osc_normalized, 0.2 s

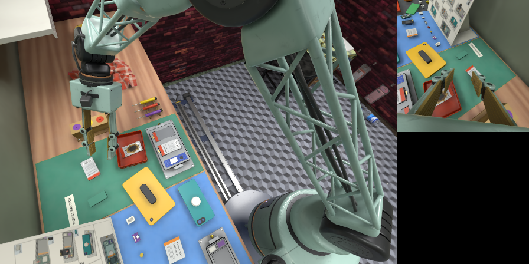R 571 576 102, -49 36 -79, 60 80 0, 60. Camera 221 424 750, 38 -27 -89, -44 -89 8

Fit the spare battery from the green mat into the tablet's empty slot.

[-0.006, 0.082, 0.001, 0.000, -0.013, 0.213, 0.32]
